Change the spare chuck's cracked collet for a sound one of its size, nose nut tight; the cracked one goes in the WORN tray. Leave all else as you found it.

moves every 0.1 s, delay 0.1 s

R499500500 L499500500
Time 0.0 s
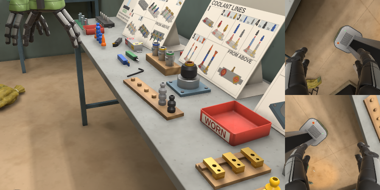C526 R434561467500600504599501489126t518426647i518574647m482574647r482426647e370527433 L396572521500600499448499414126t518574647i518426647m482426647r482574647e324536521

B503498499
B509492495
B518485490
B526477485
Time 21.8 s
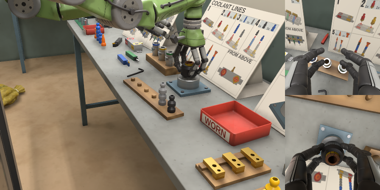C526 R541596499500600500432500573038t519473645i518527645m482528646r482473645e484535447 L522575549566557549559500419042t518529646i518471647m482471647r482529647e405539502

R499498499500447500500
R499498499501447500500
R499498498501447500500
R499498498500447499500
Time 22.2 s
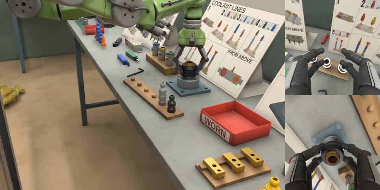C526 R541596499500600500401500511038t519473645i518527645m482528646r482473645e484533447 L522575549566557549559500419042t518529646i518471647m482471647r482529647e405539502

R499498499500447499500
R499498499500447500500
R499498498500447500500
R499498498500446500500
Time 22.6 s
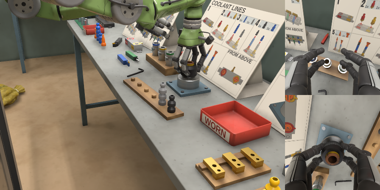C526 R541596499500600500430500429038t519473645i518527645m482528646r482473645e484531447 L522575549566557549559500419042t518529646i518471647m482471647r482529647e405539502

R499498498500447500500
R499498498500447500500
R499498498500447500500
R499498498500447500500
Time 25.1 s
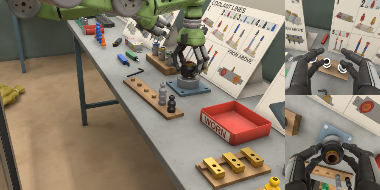C526 R541596499500600500567500426050t519468646i518533646m482533646r482468646e484527447 L522575549566557549559500419042t518529646i518471647m482471647r482529647e405539502

R499499499500553500500i500501500
R499499499500553500500
R500499499500553499500t500499501
R499499499500552500500t500499501r500499501
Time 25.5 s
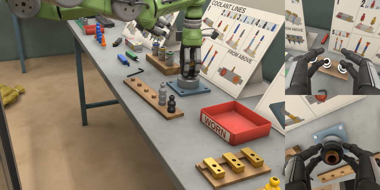C526 R541596499499600500502500400051t518467646i518534646m482534646r482466646e484530447 L522575549566557549559500419042t518529646i518471647m482471647r482529647e405539502

R498499499500552500500
R500499499500553500500m500501500
R499500500500553500500
R499500499500553500500
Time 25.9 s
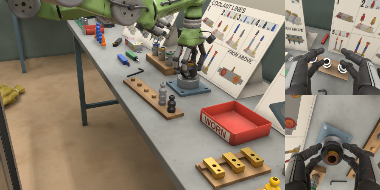C526 R541596499500600500430500429052t518466647i518534646m482534646r482465647e484532447 L522575549566557549559500419042t518529646i518471647m482471647r482529647e405539502

R499499499500553500500
R500499499500553500500
R499499499500552500500
R499499499500553500500
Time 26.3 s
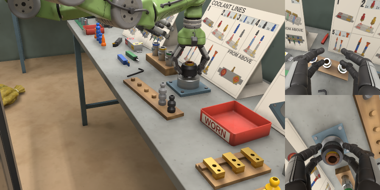C526 R541596499500600500401500512052t518466647i518534646m482534646r482465647e484534447 L522575549566557549559500419042t518529646i518471647m482471647r482529647e405539502

R499499500500553500500
R499499500500553500500
R499500499500553500500
R499500499500549500500
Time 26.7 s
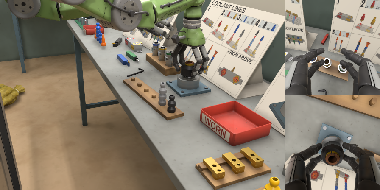C526 R541596499500600500440500580052t518466647i518534646m482534646r482465647e484536447 L522575549566557549559500419042t518529646i518471647m482471647r482529647e405539502

R499499499500530500500
R499499499500510500500
hold
hold
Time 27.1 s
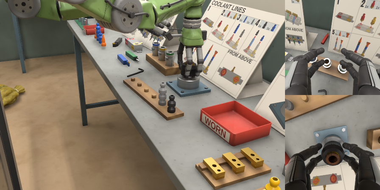C526 R541596499500600500483500598052t518466647i518534646m482534646r482465647e484537447 L522575549566557549559500419042t518529646i518471647m482471647r482529647e405539502

R499499499500499500500t500503500i500498501m500498501r500503500
R500499499500498500500t500508500i500492501m500492501r500509500
R500499499500497500500t500502500i500499500m500499500r500502500
R499499499500494500500t500510498i500486497m500486497r500515497
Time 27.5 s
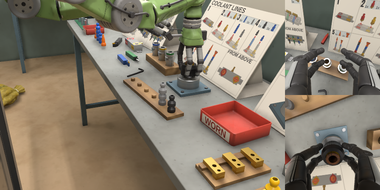C526 R541596499500600500481500598045t518470647i518531647m482531647r482469647e484537447 L522575549566557549559500419042t518529646i518471647m482471647r482529647e405539502

R499499499500476500500t500520493i500469489m500470489r500530489
R499499499501457500500t500532486i500454477m500454477r500545477
R499498499501448500500t500532485i500454475m500454475r500546475
R499498499500447500500i500455476m500455476r500545476
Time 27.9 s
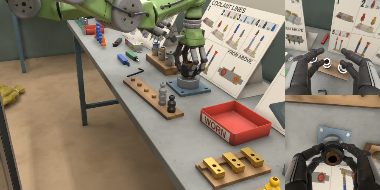C526 R541596499500600500440500580039t519473646i518528646m482528646r482473646e484536447 L522575549566557549559500419042t518529646i518471647m482471647r482529647e405539502

R499497499500447500500
R499497499500447500500m500455477
R499497499500447500500
R498497498501447500500
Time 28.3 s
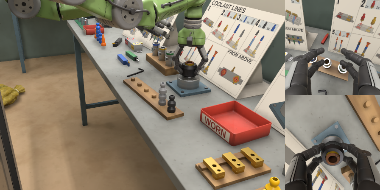C526 R541596499500600500401500511038t520474645i518528646m482528646r482473646e484535447 L522575549566557549559500419042t518529646i518471647m482471647r482529647e405539502

R498497498501446500500
R499497498500446500500e501491500 Le502501500
R499496498500447500500
R499496498500447500500
